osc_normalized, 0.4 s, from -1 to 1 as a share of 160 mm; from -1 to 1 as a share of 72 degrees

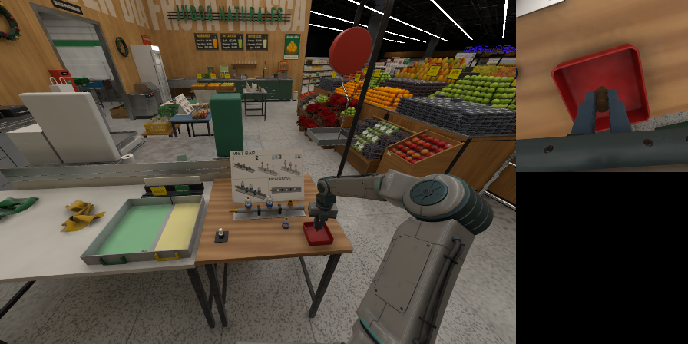R 561 -108 60, -1 1 -100, -9 -100 0, 14. Camera 14 152 691, 84 2 -53, 3 -100 0

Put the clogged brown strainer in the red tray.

[-0.001, -0.001, -0.125, 0.000, 0.000, 0.000, 0.83]
